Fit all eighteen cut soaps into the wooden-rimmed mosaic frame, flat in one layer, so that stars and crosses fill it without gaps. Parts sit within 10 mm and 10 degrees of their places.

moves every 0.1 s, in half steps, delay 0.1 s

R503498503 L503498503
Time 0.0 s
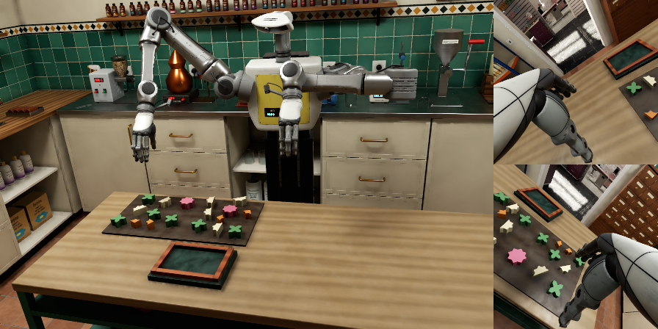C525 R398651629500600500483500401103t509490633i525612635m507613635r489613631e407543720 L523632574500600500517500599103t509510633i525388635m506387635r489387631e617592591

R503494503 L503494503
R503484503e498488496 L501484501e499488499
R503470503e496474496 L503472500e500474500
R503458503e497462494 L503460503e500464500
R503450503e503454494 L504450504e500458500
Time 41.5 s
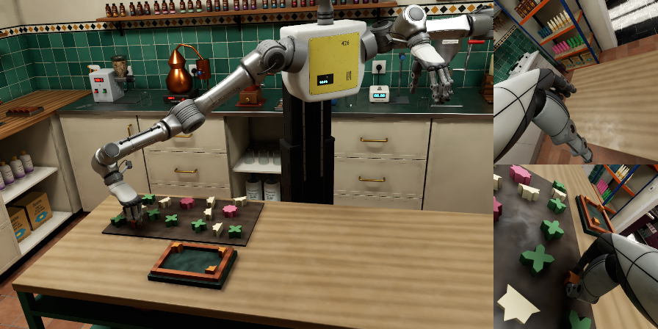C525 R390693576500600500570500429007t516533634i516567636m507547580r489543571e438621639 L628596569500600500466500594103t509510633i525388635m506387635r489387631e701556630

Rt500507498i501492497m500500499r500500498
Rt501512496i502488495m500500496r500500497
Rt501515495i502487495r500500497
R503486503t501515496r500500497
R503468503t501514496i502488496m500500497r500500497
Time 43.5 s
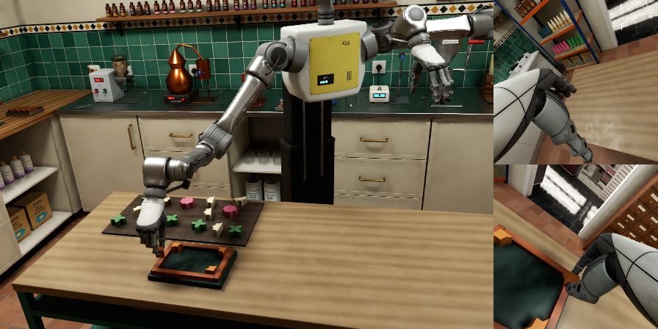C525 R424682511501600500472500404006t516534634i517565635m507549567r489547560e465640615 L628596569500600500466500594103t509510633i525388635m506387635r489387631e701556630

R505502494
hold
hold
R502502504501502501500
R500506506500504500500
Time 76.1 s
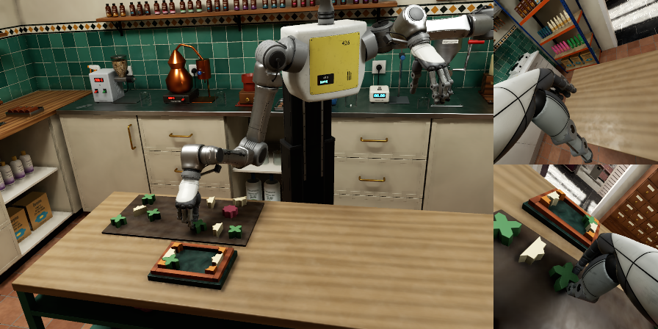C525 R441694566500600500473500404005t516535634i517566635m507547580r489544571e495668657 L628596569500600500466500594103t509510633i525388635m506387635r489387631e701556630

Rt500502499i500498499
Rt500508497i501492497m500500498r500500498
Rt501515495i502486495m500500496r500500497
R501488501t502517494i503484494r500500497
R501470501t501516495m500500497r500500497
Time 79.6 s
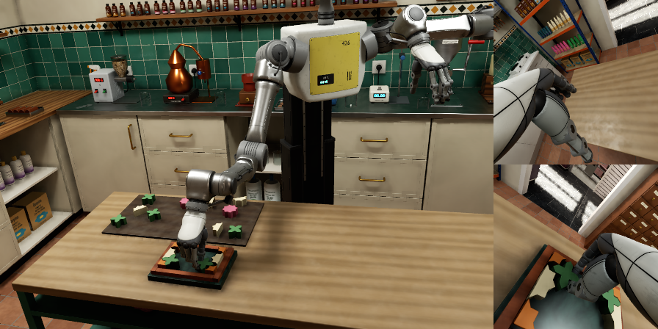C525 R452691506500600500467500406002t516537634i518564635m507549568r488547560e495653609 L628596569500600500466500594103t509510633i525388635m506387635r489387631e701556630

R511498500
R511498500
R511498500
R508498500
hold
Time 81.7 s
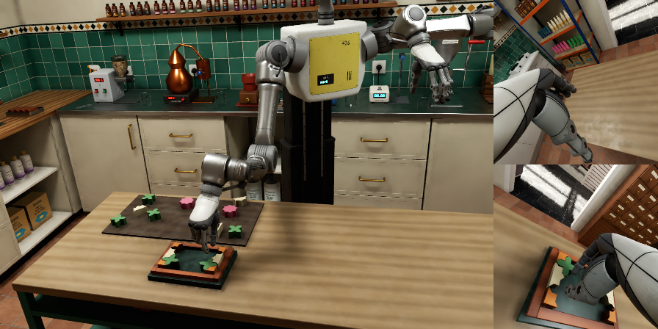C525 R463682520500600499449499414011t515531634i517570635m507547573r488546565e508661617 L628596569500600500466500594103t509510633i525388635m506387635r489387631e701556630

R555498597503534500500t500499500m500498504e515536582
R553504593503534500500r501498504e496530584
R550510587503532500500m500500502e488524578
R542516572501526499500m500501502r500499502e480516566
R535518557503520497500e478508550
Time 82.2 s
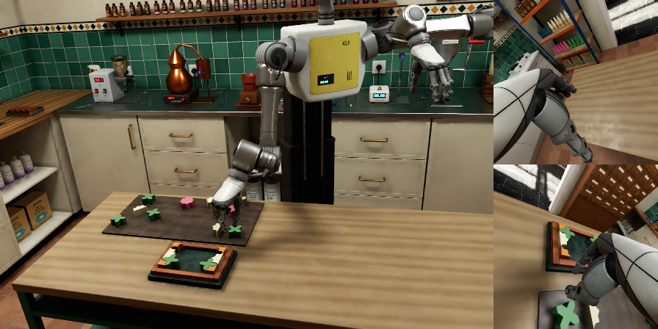C525 R476684543499600499426499433011t515530634i517571635m507545578r490543571e507669640 L628596569500600500466500594103t509510633i525388635m506387635r489387631e701556630

R524518539503514497500e483504533
R514516524501508499500m500501502e488502519
R505510513e493500507
hold
hold
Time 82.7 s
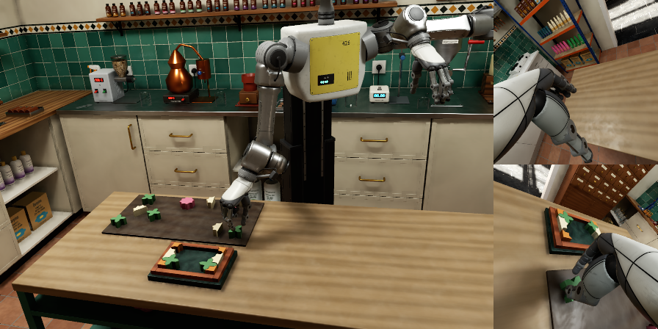C525 R480687549500600500421500438012t515530634i517571635m507547580r489543571e505669647 L628596569500600500466500594103t509510633i525388635m506387635r489387631e701556630

hold
R500506503e492498500
R500516503e482498505
R500526503e476498508
R500530503e483498509
R499518501
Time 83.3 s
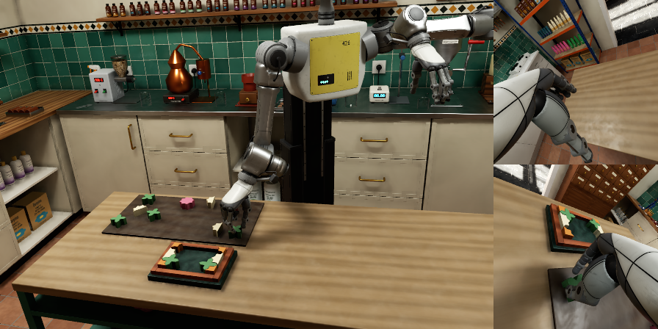C525 R480692549500600500421500438012t515530634i517571635m507547580r489543571e501669649 L628596569500600500466500594103t509510633i525388635m506387635r489387631e701556630

R500504503
hold
hold
hold
Rt501503500i500496500
hold
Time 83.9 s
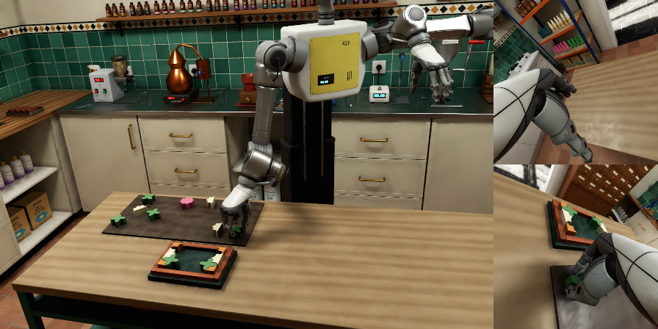C525 R480693549501600500422500438011t515531634i517571635m507547580r489543571e501669649 L628596569500600500466500594103t509510633i525388635m506387635r489387631e701556630

Ri500496500
Rt500502501i500496500
Rt500502501i500496500
Rt500503500i500496500
Rt501505500i501496500
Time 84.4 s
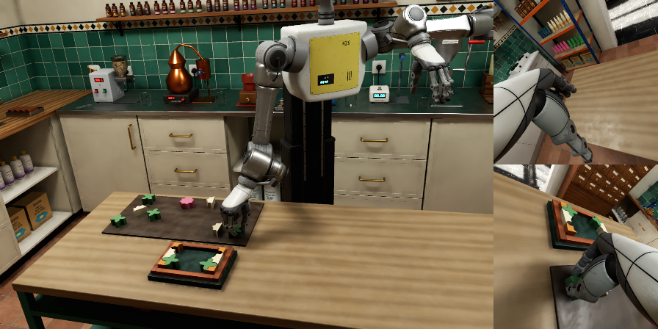C525 R480693549501600500422500438004t516535635i517564636m507547580r489543571e501669649 L628596569500600500466500594103t509510633i525388635m506387635r489387631e701556630

Rt500501500i500499500
Rt500507498i501493498m500500499r500500499
Rt501514495i502487495m500500497r500500497
Rt502518493i503483493m500500496
R501496501t502517494r500500497
R501480501t502518495i503483494m500500497r500500497
R497460500t502517495m500500497r500500497
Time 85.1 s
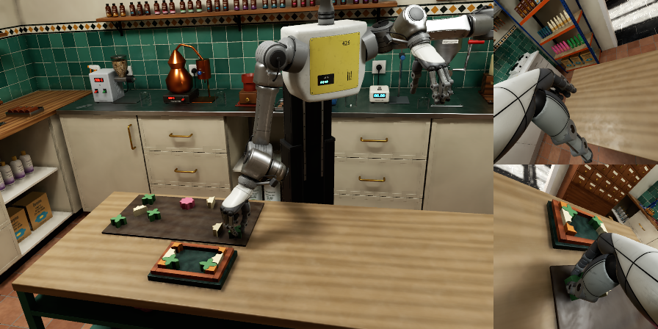C525 R480693549501600500422500438002t516537634i517563635m507547576r489543568e501669649 L628596569500600500466500594103t509510633i525388635m506387635r489387631e701556630

R480448489500492500500t502517495m500500497r500500497
R458446472500480500500t502517494m500500497r500501497
R427458452500466500500t502517494m500500497r500501497
R403476437500456500500t502517494m500500497r500501497e398458463
R395490433500454500500t502517494m500500497
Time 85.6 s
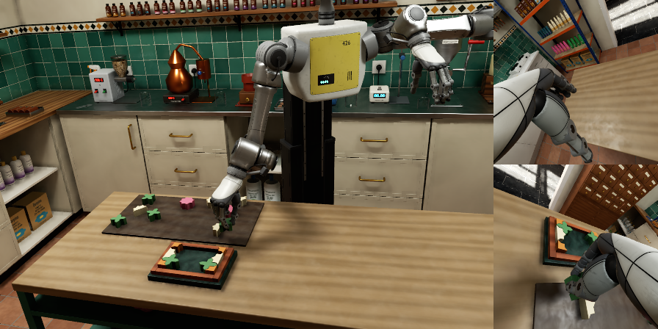C525 R468681540500600500435500424002t516537634i517563635m507547572r489544563e484663640 L628596569500600500466500594103t509510633i525388635m506387635r489387631e701556630

R403496437499456499500t502517494m500500497r500501498
R417500448496462499500t502517494m500501498
R435502459496470502500t502517494m500501498r499502499
R455504472497480500500t502517494
R474506484497488500500t502516494
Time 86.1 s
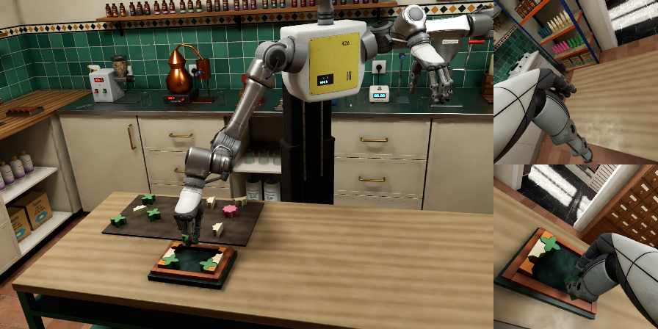C525 R445682525500600501465501406002t516537634i517563635m507548568r489546560e467651632 L628596569500600500466500594103t509510633i525388635m506387635r489387631e701556630

R487504493497494500500t502516494i503482493
Rt502516494
Rt502517495
R502498504t501517495
Rt502517494
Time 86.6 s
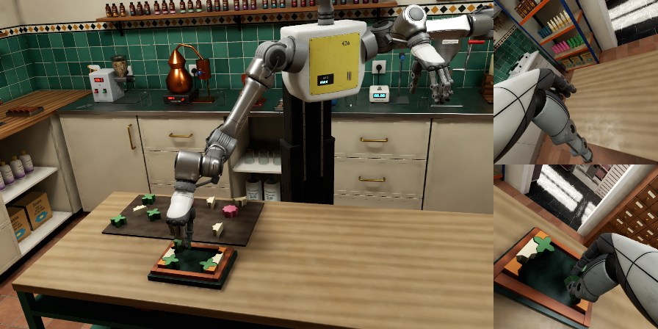C525 R442683523501600500469500405002t516537634i518563635m507548568r488547560e466650632 L628596569500600500466500594103t509510633i525388635m506387635r489387631e701556630

Rt502517494i502483493
R500498503t502517494
R502502504500502500500t502517494
R502506504t502517494
R502512504499502501500t502517494
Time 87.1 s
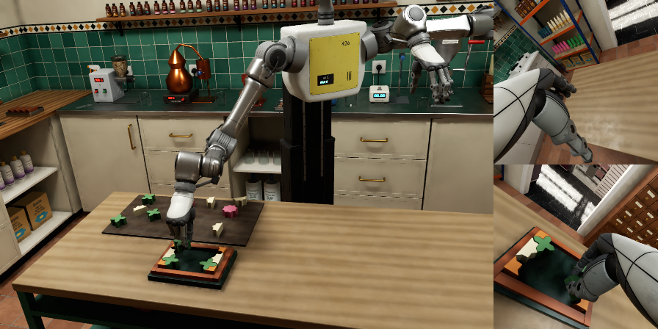C525 R442684524501600500468500405002t516537634i517563635m507548568r488547560e466650632 L628596569500600500466500594103t509510633i525388635m506387635r489387631e701556630

R502516504t502517494
R502518504500500500500t502517495
R501516501t502517495
R501516501t502517494
R500514503t502517494
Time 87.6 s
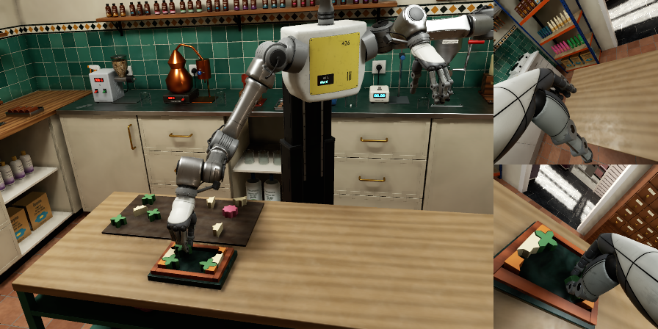C525 R442689524500600500468500405002t516537634i517563635m507548568r488547560e468652633 L628596569500600500466500594103t509510633i525388635m506387635r489387631e701556630

R496508507t502517494
R493500507t502517494
R492498506t502517494
R492498506t502517494
R492498506t502517495
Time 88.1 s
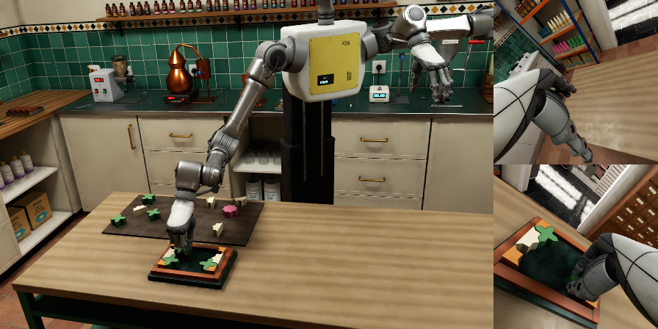C525 R440691525500600500468500405002t516537634i517563635m507548568r488547560e467652634 L628596569500600500466500594103t509510633i525388635m506387635r489387631e701556630

R492500506t502517495
R492500506t502517495
R493500505t502517494
Rt502517494
Rt502517494
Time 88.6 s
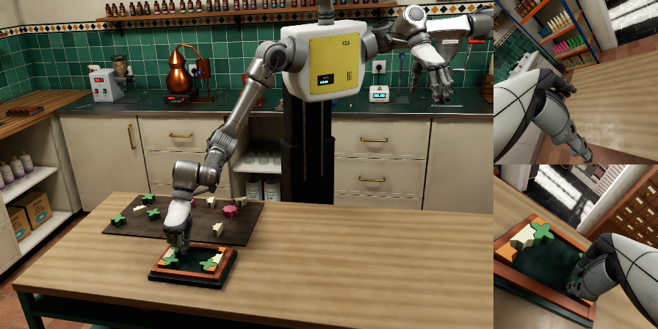C525 R438691525500600500468500405002t516537634i517563635m507548568r488547560e466651634 L628596569500600500466500594103t509510633i525388635m506387635r489387631e701556630

Rt502517494
Rt502517494
Rt501509497i501492497
Rt500500501i500500501
Rt500499500i500501500
hold
Rt500500499i500500499
Rt500499500i500501500
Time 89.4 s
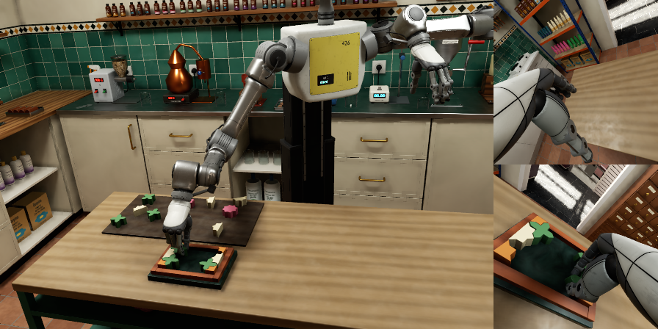C525 R438692525500600500468500405006t516534634i517565635m507548568r488547560e466651634 L628596569500600500466500594103t509510633i525388635m506387635r489387631e701556630

Rt499495500i499505500m500500501
Rt499494500i499507500m500500502r500498505
R502486504t499496500m499499507r501497507
R500470506t500499500i500503500m499499505r501497507
R489460520m499499508r500499506
R472460548500502500500i500499500r500500504
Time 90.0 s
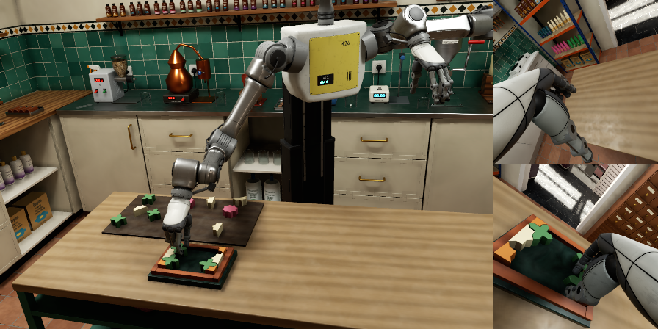C525 R438688526500600500468500405014t515529634i516572635m507547573r489543568e464650636 L628596569500600500466500594103t509510633i525388635m506387635r489387631e701556630

R456468574m500500505
R443478597
R434488610500502500500m500501502r500500501
R432494614
R434498613501502499500
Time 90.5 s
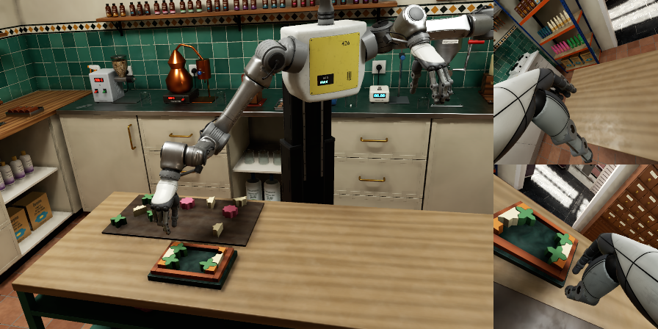C525 R423682550500600499466499406013t515530634i516572635m507547579r489544571e456648659 L628596569500600500466500594103t509510633i525388635m506387635r489387631e701556630

R432498612501502499500m500500501
R434502610501504499500
R438506606
R446510594500502500500
R455514575
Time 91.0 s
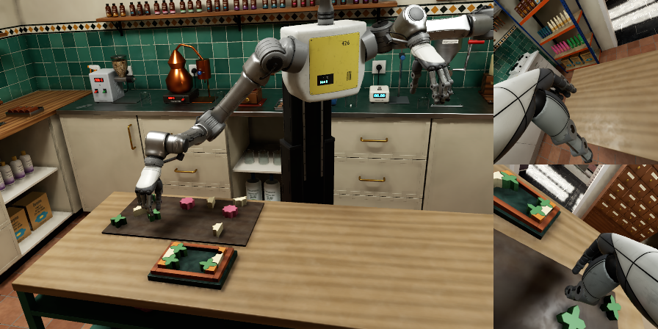C525 R405683579500600500464500407013t515530634i516571635m507547580r489544571e453643682 L628596569500600500466500594103t509510633i525388635m506387635r489387631e701556630

R468518555
R480518536
R489512520
R496504510
hold
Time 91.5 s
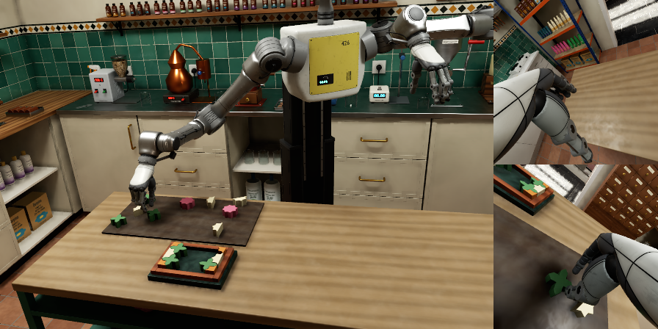C525 R398688590501600500464500407013t515530634i516571635m507547580r489544571e453641688 L628596569500600500466500594103t509510633i525388635m506387635r489387631e701557630

hold
R503506503
R503516503
R501526501500502500500
R500528503
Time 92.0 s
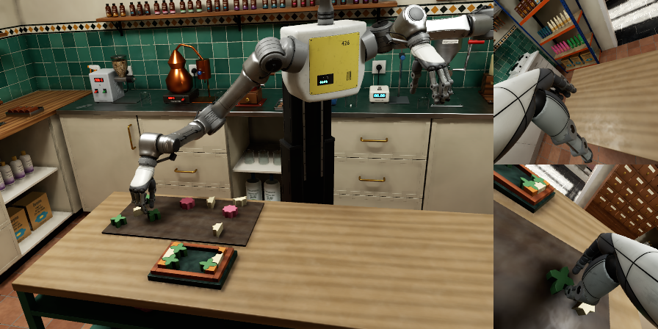C525 R398690590500600500464500407013t515530634i516571635m507547580r489544571e454642687 L628596569500600500466500594103t509510633i525388635m506387635r489387631e701556630

R502518504
hold
hold
hold
Rt501503500i500497500
Rt501505500i500496500
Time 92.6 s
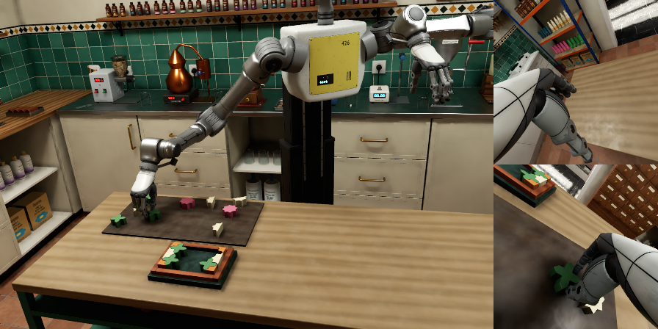C525 R398694590501600500463500407013t515530634i516571635m507547580r489544571e455643687 L628596569500600500466500594103t509510633i525388635m506387635r489387631e701556630

Ri500496500
Rt501504500i500495500
Rt500504500i500495500
Rt501504500i501495500
Rt500499500i500499500
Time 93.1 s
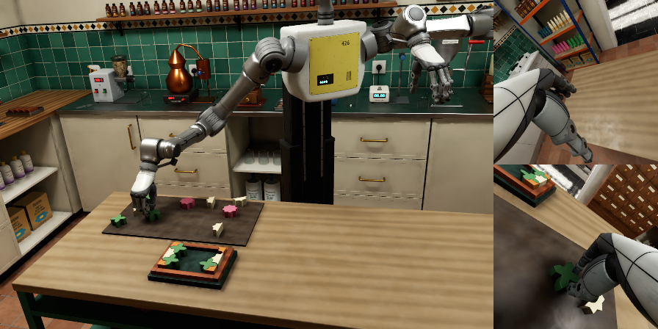C525 R398694590500600500463500407004t516535634i517565636m507547580r489544571e455643687 L628596569500600500466500594103t509510633i525388635m506387635r489387631e701556630

Rt500506498i501493498m500500499r500500499
Rt501513496i502487495m500500496r500500497
Rt502518494i503483494
R501488501t502517494i503484494m500500496r500500497
R501470501t502518494i503484494m500500497r500500497
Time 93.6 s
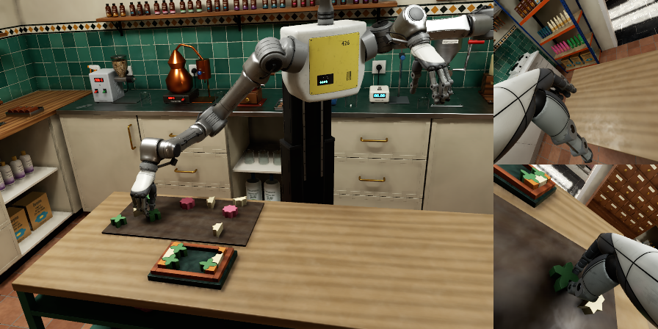C525 R398693590500600500463500407002t516537634i518563635m507547576r489544568e455643687 L628596569500600500466500594103t509510633i525388635m506387635r489387631e701556630

R511454491t501517494m500500497r500500497
R526448472500498500500t501517495m500500497r500500497
R546454444t502517495m500500497r500501497e498510460
R568468418500498500500t502517495m500500497r500501497
R581482401500498500500t502517494m500500497r500501497
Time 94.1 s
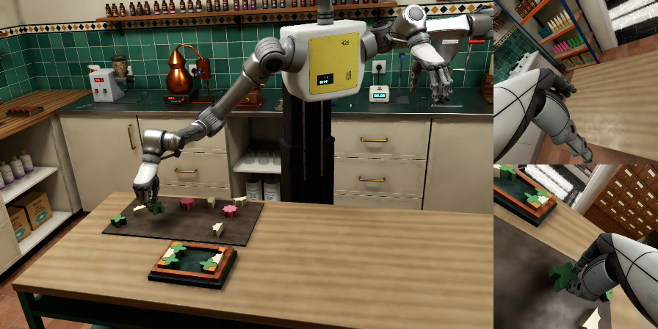C525 R408682578500600500464500407002t516537634i518564635m507547572r489545564e454644680 L628596569500600500466500594103t509510633i525388635m506387635r489387631e701556630

R582490399500498500500t502517494m500500497r500501497
R582494399500496500500
R584496400t502517494m500501498r500501499
R584496400
R582494399497498500500
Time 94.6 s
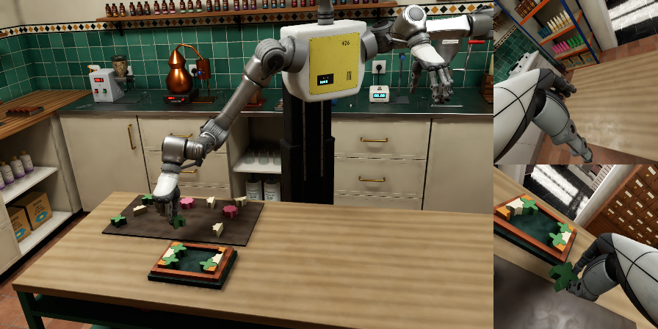C525 R431681549500600500466501406002t516537634i518564635m507548568r489546561e459650656 L628596569500600500466500594103t509510633i525388635m506387635r489387631e701556630

R580496402497496500500
R577500408500496500500
R570502418
R558502434
R542504452497498500500
